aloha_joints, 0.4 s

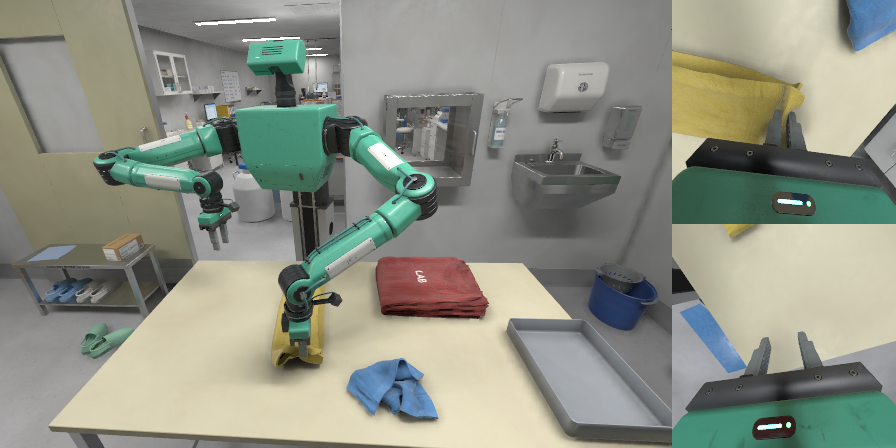R joints 79 43 -96 133 -106 85 -1, 384 -137 201, 0 1 -100, 100 4 0, 41. L joints 73 40 -100 85 79 -68 -22, 615 246 57, -2 -1 -100, 94 34 -2, 8. Torso joints 747. Base. Camera 1143 513 679, -87 -27 -42, -28 96 -4
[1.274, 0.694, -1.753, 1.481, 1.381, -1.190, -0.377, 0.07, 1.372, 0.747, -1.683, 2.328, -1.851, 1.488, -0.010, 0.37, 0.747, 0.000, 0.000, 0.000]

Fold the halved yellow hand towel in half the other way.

[1.279, 0.707, -1.756, 1.517, 1.354, -1.183, -0.348, 0.05, 1.372, 0.747, -1.683, 2.328, -1.852, 1.488, -0.010, 0.37, 0.747, 0.000, 0.000, 0.000]
